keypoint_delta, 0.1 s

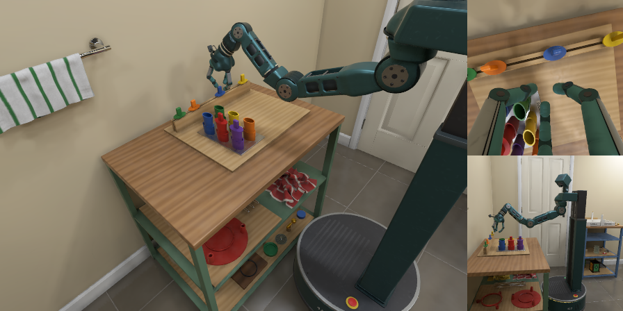R -82 516 1081, -9 97 22, 99 8 7, 31, tips 0 -24 152, 21 12 152, -20 12 152. Base. Camera 679, -4 65 76, 100 6 0

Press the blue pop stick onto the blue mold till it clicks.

R489506526503497518512499501t500500500i500500500m500500500 B500500500
